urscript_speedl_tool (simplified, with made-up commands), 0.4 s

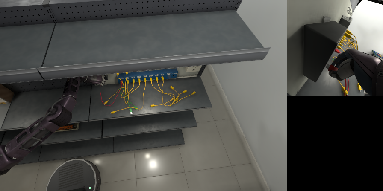R -309 817 589, -1 96 28, 99 -3 11, 13, tips 13 27 104, 18 53 105, 3 53 105, -10 48 102, -23 49 91. Base. Camera 2001, -1 87 50, 100 1 0

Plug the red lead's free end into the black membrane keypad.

speedl(in_tool([0.008, -0.002, 0.000, 0.00, 0.00, 0.00]), a=5)
rq_move(255)
set_thumb([0.000, 0.000, 0.000])
set_index([0.000, 0.000, 0.000])
set_middle([0.000, 0.000, 0.000])
set_ring([0.000, 0.000, 0.000])
set_little([0.000, 0.000, 0.000])
set_base([0.000, 0.000, 0.000])
